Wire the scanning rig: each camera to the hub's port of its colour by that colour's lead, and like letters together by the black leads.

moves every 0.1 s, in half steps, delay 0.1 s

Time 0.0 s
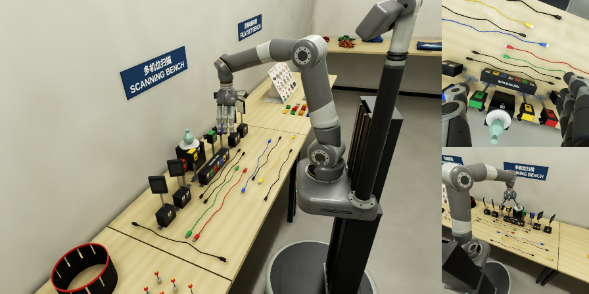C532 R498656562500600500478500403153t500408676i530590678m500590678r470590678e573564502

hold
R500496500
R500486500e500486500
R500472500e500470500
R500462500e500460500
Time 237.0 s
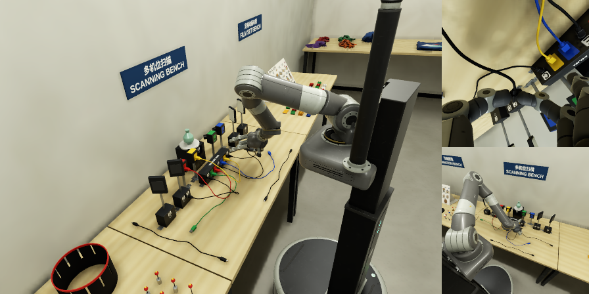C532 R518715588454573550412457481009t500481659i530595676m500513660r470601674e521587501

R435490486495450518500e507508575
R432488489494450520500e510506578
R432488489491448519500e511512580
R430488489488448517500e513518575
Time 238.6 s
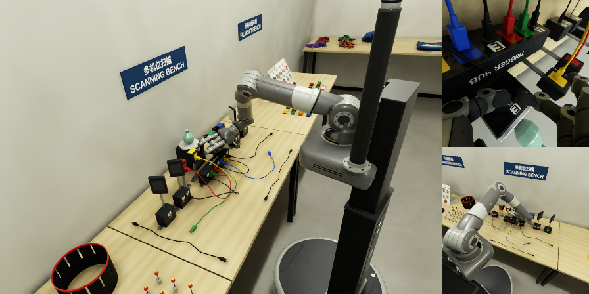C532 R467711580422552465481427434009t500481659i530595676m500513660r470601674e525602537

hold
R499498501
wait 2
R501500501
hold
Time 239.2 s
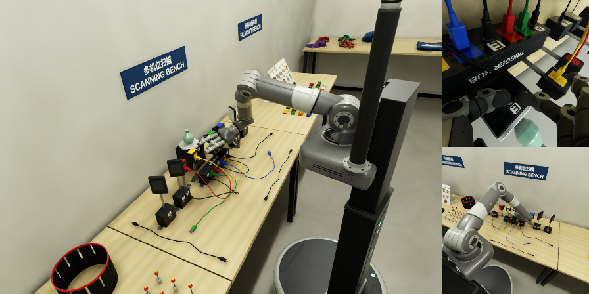C532 R467710580422552465481427434009t500481659i530595676m500513660r470601674e525602537

hold
hold
R484504504
R470510509499502501500
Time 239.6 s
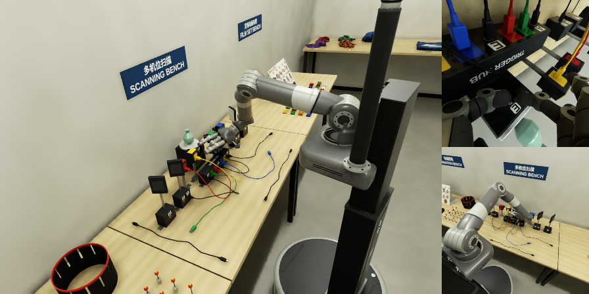C532 R467711580422552465481427434009t500481659i530595676m500513660r470601674e525602538

R471512507
R477508505
R481504504
R487504504
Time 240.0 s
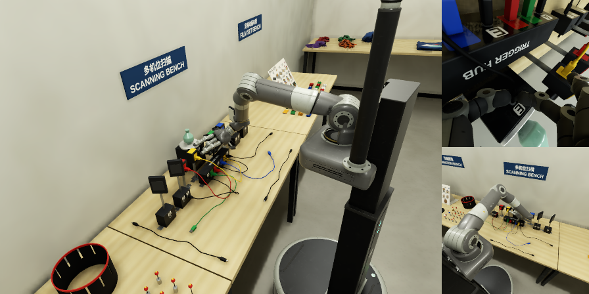C532 R461713582421551465481426435009t500481659i530595676m500513660r470601674e525606539

R490502504
R491500505
R490498504500500503500
R488496505498500504500
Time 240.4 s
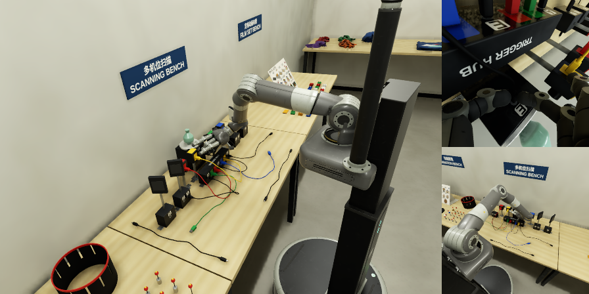C532 R459713583421551465481426435009t500481659i530595676m500513660r470601674e524607539

R490496504498500504500
hold
hold
R496498501496502507500t500515490i500501499m500478486
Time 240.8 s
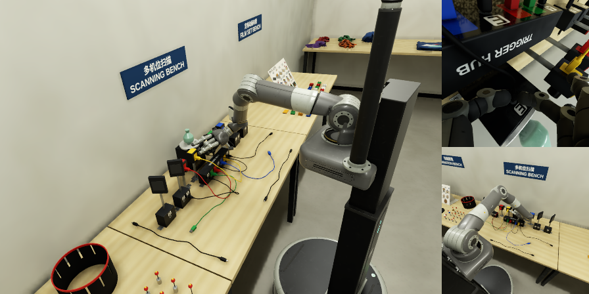C532 R458713583420549465483426435009t500481659i530595676m500513660r470601674e525608540

R494496500492504512500t500517489i500501500m500475483
R497496503490506515500t500517489m500477485
R498494504487508515500t500517490i500499500e513514529
R496492504488506514500
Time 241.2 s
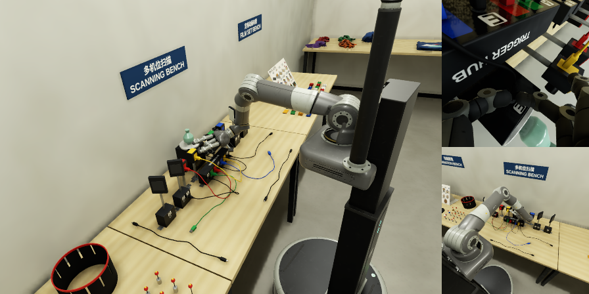C532 R457712583415539465488421440005t500482658i530596676m500510659r470601674e527609544

R493494504494504511500r500499500
R487494507
R480492511500502503500
R477494508r500497501
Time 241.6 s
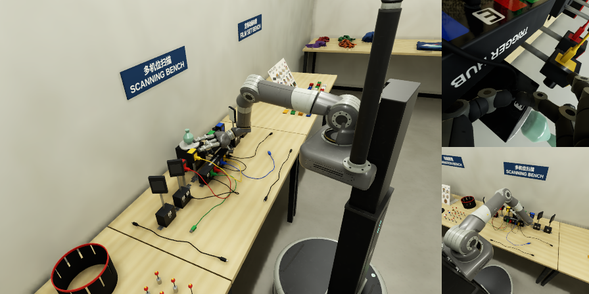C532 R457712584412533466491418444005t500483658i530594676m500510659r470600674e528611548

R477494505
R480494502t500517489r500496501
R483494499500502500500
hold
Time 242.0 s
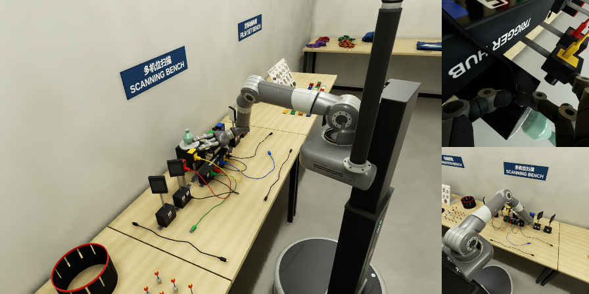C532 R455711585412532466492417444004t500482659i530595675m500509658r470596676e529612549

hold
Rt500519487m500484493r500499501
Rt500518488
Rm500483492
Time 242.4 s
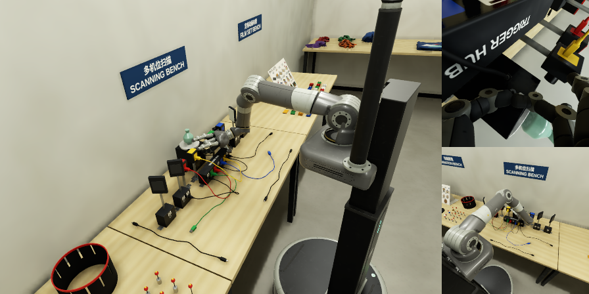C532 R455711585411531467492417445000t500485659i530594676m500503654r470595676e529612549

Rt500517489m500482491
Rt500518488
Rm500482490
hold
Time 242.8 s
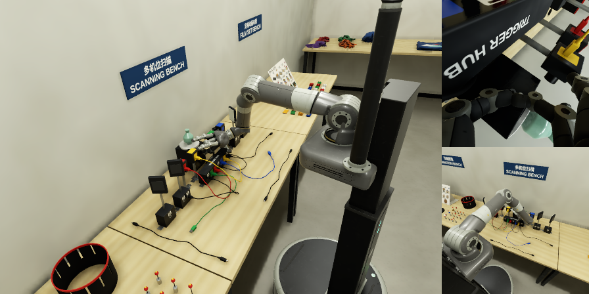C532 R455711585411531467492417445000t500485659i530594676m500502655r470594677e529612549

Ri500499501r500499500
Rt500514491i500493503m500487494r500493503
R499498490t500510493i500491503m500493497r500491503
R516498482t500506496i500491503m500498501r500491503
R518500484t500502497i500493503m500504503r500493502
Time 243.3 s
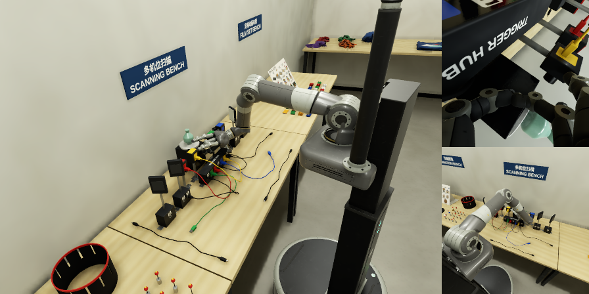C532 R456711585411531467492417445000t500484659i530587678m500503655r470587679e529611549

Ri500507498r500507497
R501500499i500516494r500516494
R500500500500500500500i500519492r500520492
R509492495504498496500t500501499i500515493r500515493
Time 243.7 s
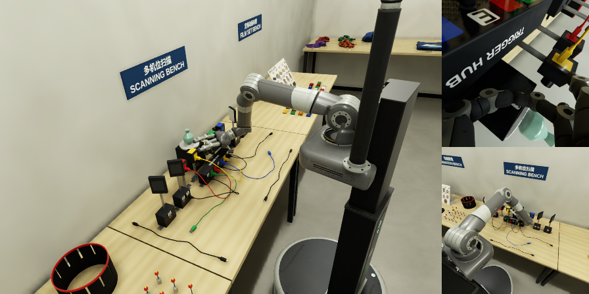C532 R457711583412532466492417444000t500485658i530595676m500506658r470595676e529610548

R523482489512494489500i500510495m500500501r500510494
R537474484516492482500i500506496r500506496
R550472481518492481500t500504498i500505497m500496498r500505497
R551476488518492484500t500502499i500506496m500499499r500506496
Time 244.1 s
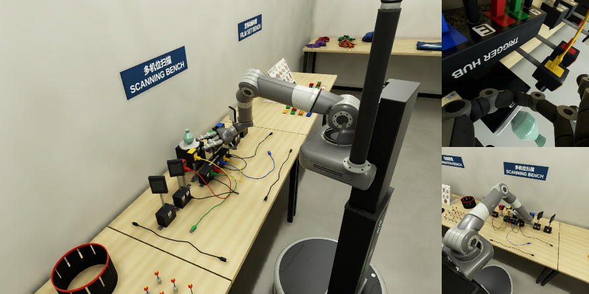C532 R464707580417543466487424437000t500485657i530608670m500507658r470608669e527603543

R548486499518490484500t500497500i500510493m500507501r500510493
R539496507523486478500t500492501i500513490m500513502r500513490e483484450
R532498511531482471500t500492501i500511491m500513502r500511491e474494431
R525498509535482464500m500508501r500507494e472498417
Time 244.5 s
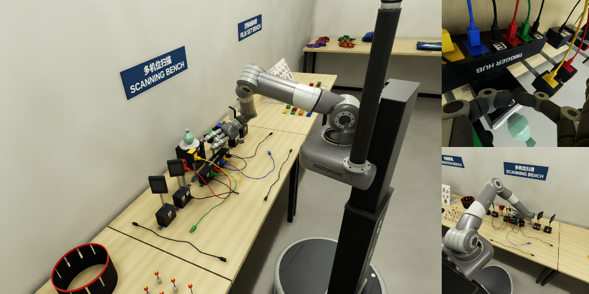C532 R474705580427561468482438423010t500482658i530621661m500515659r470620661e525595533

R524500511537484463500e472506408
R522502512537486460500t500499500i500503497e474516404
R522502512537488460500e477524402
R522502515537490460500t500501500m500499500e479536404
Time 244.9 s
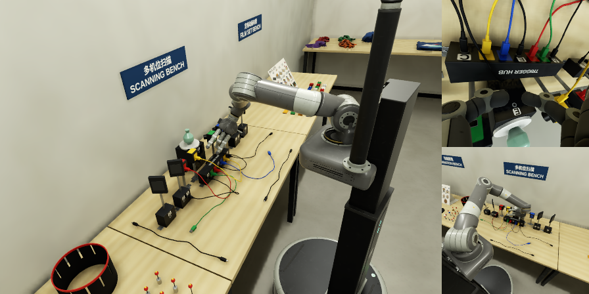C532 R480706583452585481479467408019t500478658i530622659m500520660r470624657e519596514

R525504518537494460500e482550410
R523506522527498470500
R520510522513500485500
R515508516
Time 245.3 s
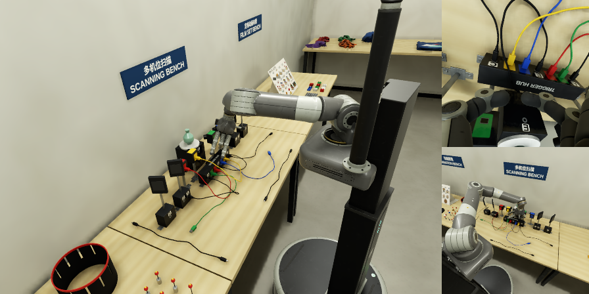C532 R486707588474597499478493403017t500479658i530622659m500519660r470624657e515604497

R507504507501500499500
hold
hold
R493524498500486497500
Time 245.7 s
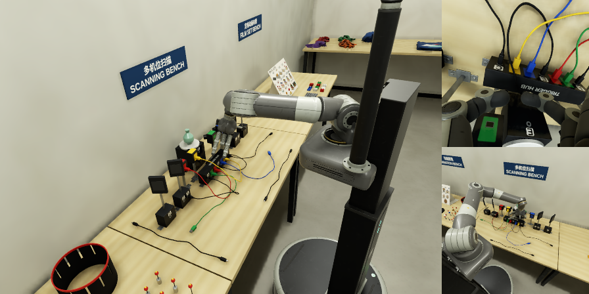C532 R487707589476597500478495403017t500479658i530622659m500519660r470624657e515606497

R486546497499474496500
R482552498499472496500
R485544498500474497500
R493534498501484499500
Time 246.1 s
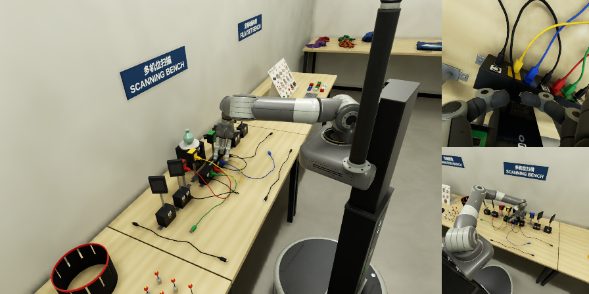C532 R484717589479598496496495400017t500479658i530622659m500519660r470624657e514611500

R499524499t500504500i500503497m500496500e497524503
R501512499t500505500m500495500
Rm500495500
Rt500503500i500503497m500495500
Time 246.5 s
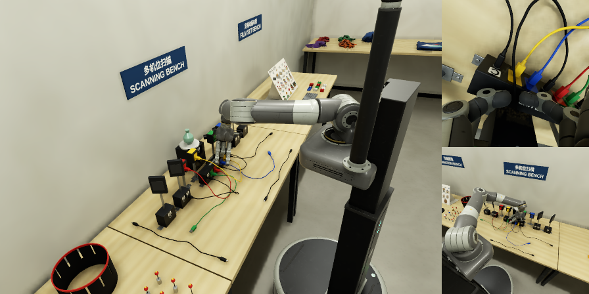C532 R484721588479598495501495400010t500482657i530622660m500515660r470624657e514616501

Rt500503500m500495500
R499504499m500495500
Rt500503501m500495500
R500502497t500503501m500495500
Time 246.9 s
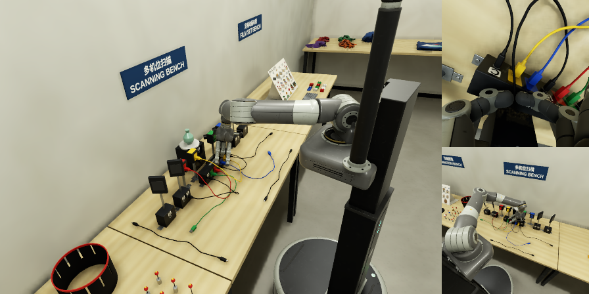C532 R484721588479598496500496400001t500486657i530621660m500510660r470624657e514616501

Rt500503501m500495500
Rt500504501m500495500
Rt500502499i500503497m500495497r500499501
Rt500507496i500500499m500488493r500496504
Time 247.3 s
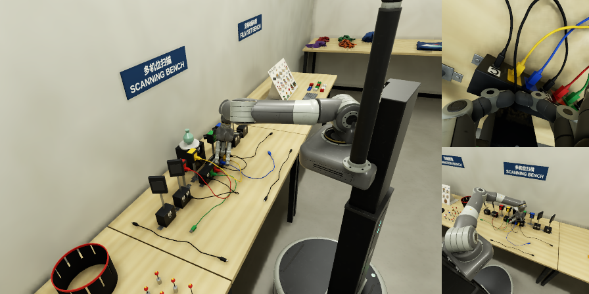C532 R484720588479598496501496400000t500487658i530621660m500508661r470624657e514616501

Rt500511493i500496503m500481488r500493506
R500504500t500512493i500494505m500481487r500492506
R501502501i500495504r500492506
R500494500t500511493i500496503r500492506
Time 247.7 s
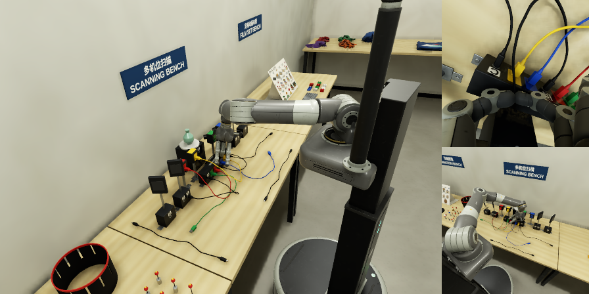C532 R484721588479598495501495400000t500488657i530613667m500507660r470617663e514616501

R501484499r500492505
R503464500499500496500t500510494i500497502m500483489r500492505
R504448499499502493500t500506496i500497502m500488493r500492505
R509436497500506492500t500506497m500489494r500492505
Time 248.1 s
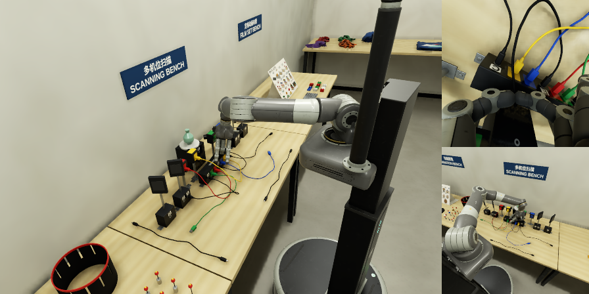C532 R484715588481598495500495400000t500488658i530609670m500508660r470607669e514613501

R513430496500514492500t500505497m500490494r500492505e505466482
R520424495497532491500m500489494r500492504
R529424493496550490500t500508495m500487492
R544424489498558489500t500509495m500485491
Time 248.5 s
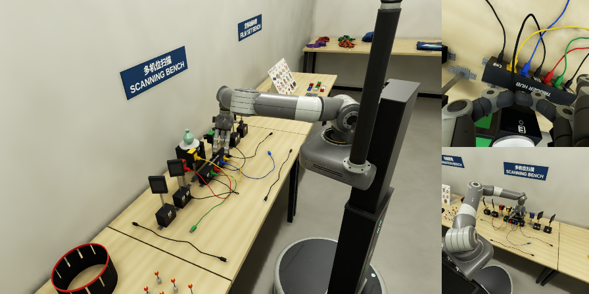C532 R488699587487599497481495402000t500487658i530608670m500507661r470598675e515604497

R558432486496560490500t500510494m500484490r500498501e514454468
R573450487495562491500t500511493m500482488e512464478
R584470487493562490500t500512493m500480487e510470485
R585490489492558491500e509478495
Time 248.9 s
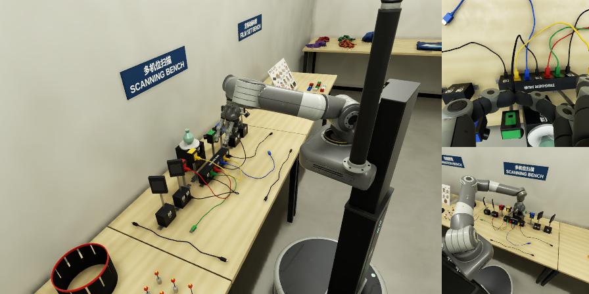C532 R502686584493600499438495422000t500487658i530608670m500507661r470595676e518594490

R582506489492556491500e506484503
R577518491490552493500e500496511
R568524494492548494500
R557528496493540496500
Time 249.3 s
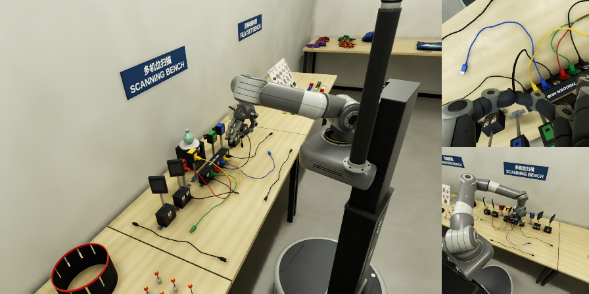C532 R520688582496600495411494455000t500487658i530608670m500507661r470595676e520590490

R545524499494532497500
R527514500496518498500
R508506500499506499500
R501500501t500511493m500482488r500499500
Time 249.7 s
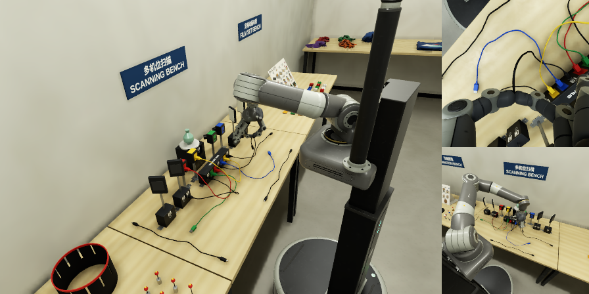C532 R529692581497600492404495474000t500487658i530608670m500507661r470595676e519590495

Rt500507496i500499501m500488493r500498500
Rt500506496m500490494r500499500
hold
Ri500501499r500501500
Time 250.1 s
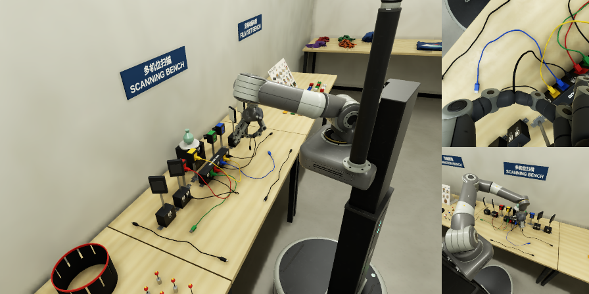C532 R529692582497600492404495474000t500487658i530606671m500507661r470593677e519590495

hold
hold
hold
hold
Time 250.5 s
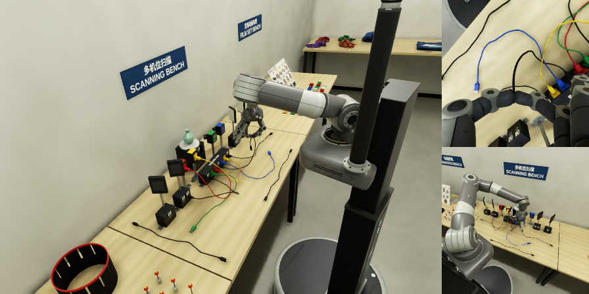C532 R529692582497600492404495474000t500487658i530603673m500507661r470594677e519590495

hold
hold
hold
hold
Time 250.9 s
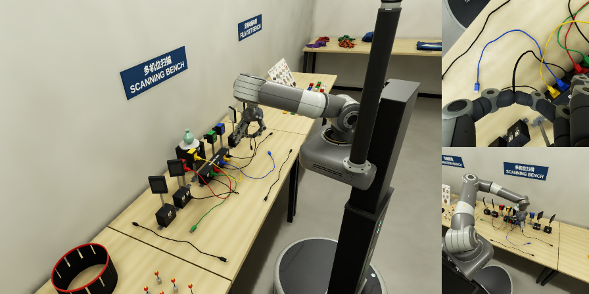C532 R529692582497600492404495474000t500487658i530603673m500507661r470594677e519590495

hold
hold
hold
R521508502501522501500
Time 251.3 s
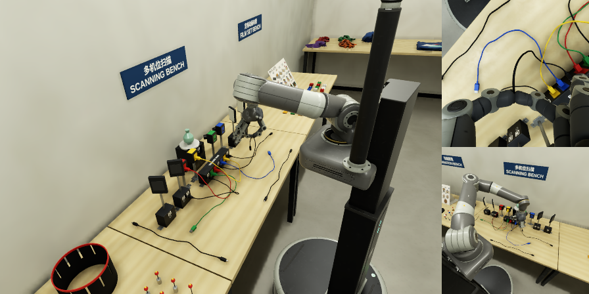C532 R529692582497600492404495474000t500487658i530603673m500507661r470594677e519590495

R542516504504546504500
R548522504507554507500t500507496m500489493e500504503
R544530500508554506500t500508495m500487492e496512496
R530538491507548504500t500509494m500485490e496512490
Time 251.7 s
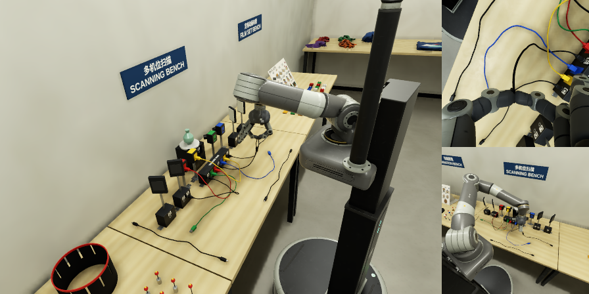C532 R537696582492600497401492507000t500487658i530603673m500507661r470594677e519590496

R516544485507540507500t500511493m500484489e496512487
R502556473505524509500t500512493m500482488e495518483
R493564460505510512500t500513492m500480487e495522483
R487570454505502512500e494526479
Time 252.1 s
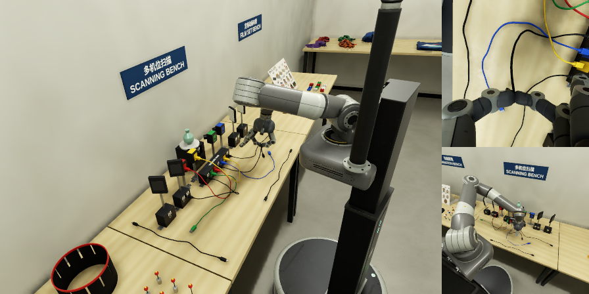C532 R539708578486599504406485531000t500487658i530603673m500507661r470594677e518593493

R486572450505500512500e494530479
R486572453502500511500e491536481
R486568456504500510500e492538483
R487562460e495534483
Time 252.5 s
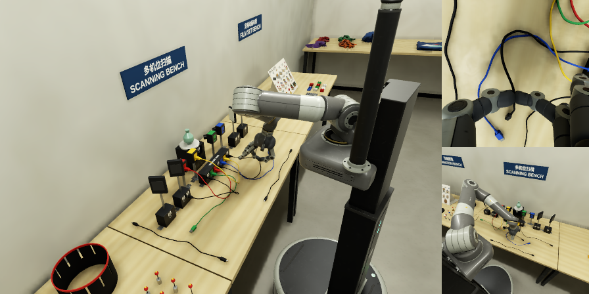C532 R536724568477597508408476531000t500488658i530603673m500507661r470594677e517600489

R488552467t500512492i500506496m500481487r500501500e496532484
R495530483t500506495m500489491r500508496e498522489
Rt500495498i500512492m500504497r500519490
Rt500488500i500519486m500515499r500522486
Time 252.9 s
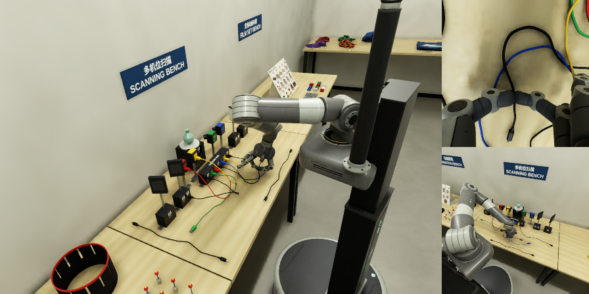C532 R534733562476597509408474531000t500487658i530605672m500507660r470599675e516607485

R500500500t500487500m500517500r500520486
R499500499t500489501i500509493r500511491
Rt500495500i500505496m500506501r500509492
R500500500i500504496
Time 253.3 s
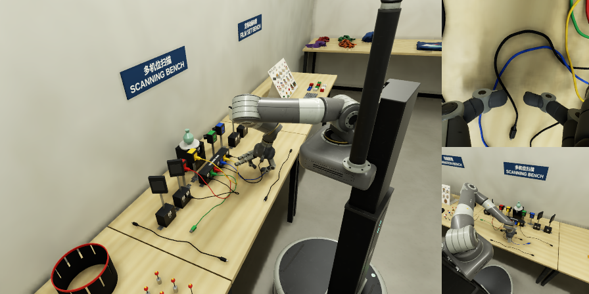C532 R534733562476597509408474531026t500475658i530621660m500523660r470621660e516607485

Rm500500501r500503497
Ri500503497m500499500r500505496
R500496500i500505496
R500476500i500503497r500503497
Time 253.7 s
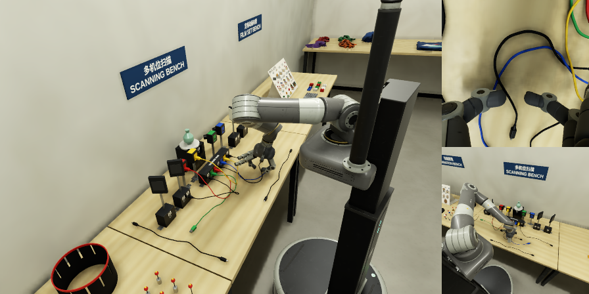C532 R534733562476597509408474531027t500474657i530621660m500524660r470623658e516607485

R501456504t500504500m500496500e507468490
R509452527509502492500t500502500m500497499r500499501
R517460553516504482500t500505498i500495504m500491496r500494505
R519474570522506477500t500499500i500501500m500499500r500499500e501526472
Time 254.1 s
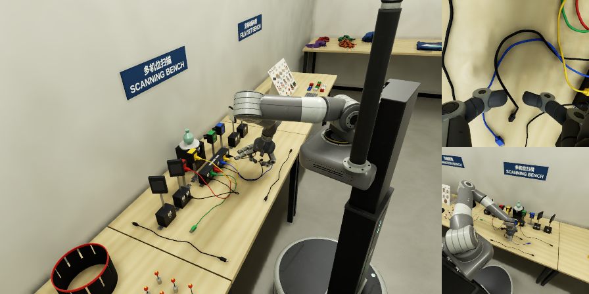C532 R535724566480597513408477531022t500476657i530624657m500521660r470624657e517602482

R524488581524506473500t500504498i500498502m500493497r500497502e495554477
R522500586524504475500t500501501i500503498m500502502r500504497e492564494
R521508581522504480500t500502499i500500501m500496499r500501500e491566505
R515508551515502486500t500506498i500495504m500491497r500495505
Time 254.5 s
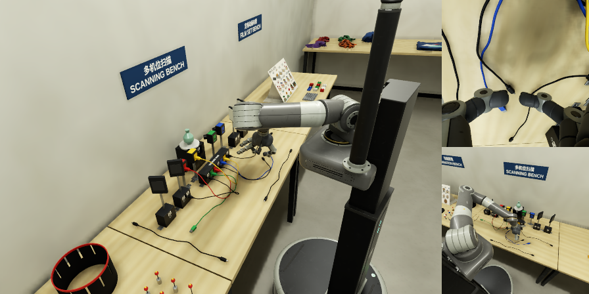C532 R541722584499596529406489532016t500478657i530624658m500517658r470624657e516611479

R505504517t500501501i500501499m500502502r500500499
Rr500502498
Ri500505496m500507503
R504502499500498500500i500505496
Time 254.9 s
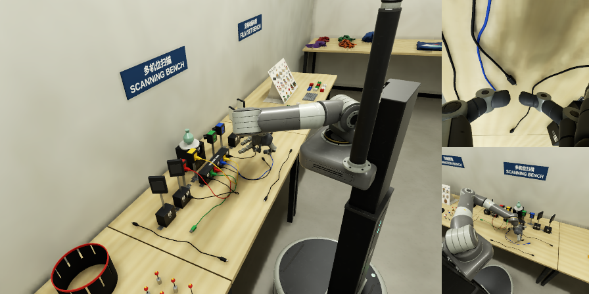C532 R542723588503594533406492532014t500480657i530622660m500517660r470623658e515617479

R522510491500490500500i500502498
R536520483499478499500m500501500
R536524483499460499500i500502498e499546501
R527526488499448496500
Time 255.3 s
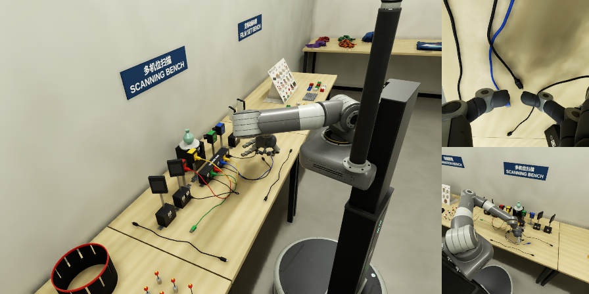C532 R547726586499595533402492519017t500479658i530622659m500519660r470625657e515619479

R506530500499444496500
R484532512497448497500e498554521
R481534515499464499500e500548514
R487532509500484500500
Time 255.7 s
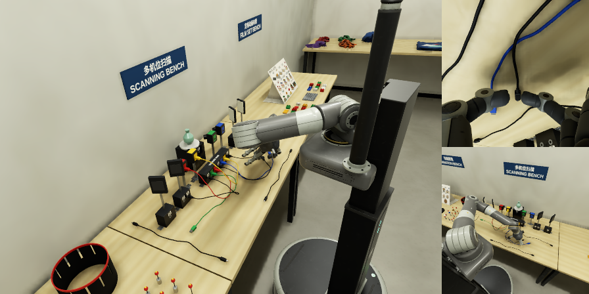C532 R547733587489595529402495479017t500479658i530623659m500519660r470625657e515631482

R494526503500496500500
R497518500t500504500i500502498m500496500
R500510500t500505500m500495500
Rt500505500m500495500
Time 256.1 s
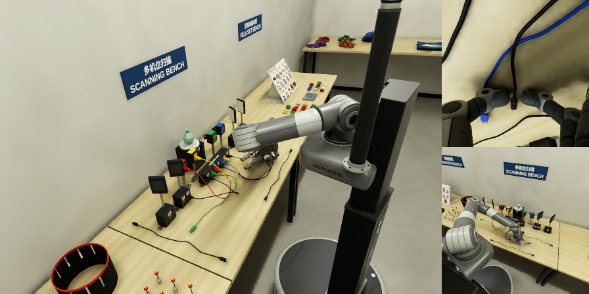C532 R545738587488595529403496475014t500481658i530623659m500517660r470625657e515636483

Rt500504500m500495500
Rt500503500m500495500
R499502499t500503500m500495500
Rt500503500m500495500
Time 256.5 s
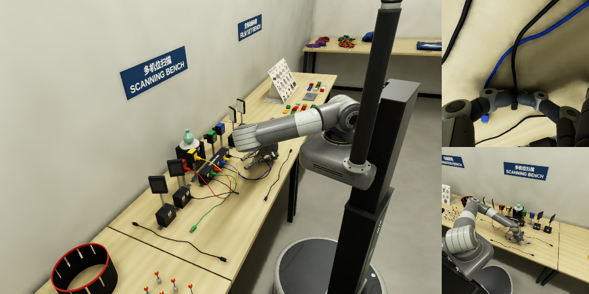C532 R546738587488595529403495476003t500485658i530623659m500511660r470625657e515636484

Rt500500499m500498499
Rt500503498i500499500m500494496r500496503
Rt500505497i500495504m500491494r500493506
R500500500i500492507m500491495r500493506
R501494501t500505498i500490508r500492506
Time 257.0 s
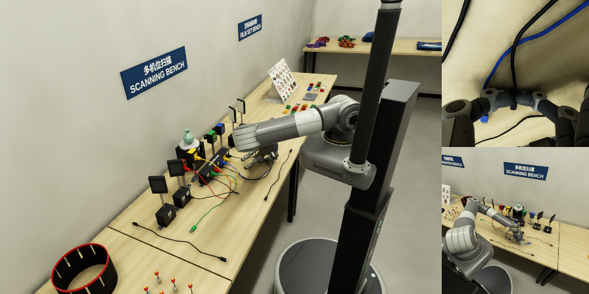C532 R545738587488595529403495475001t500486657i530621660m500510660r470621660e515636484

R501484501i500490507r500492506
R496464501500496500500i500491506r500492506e499482493
R482446501498492504500t500504498i500493505m500492496r500492505e497468497
R461436496497486511500i500492505m500493496r500492505e497450506
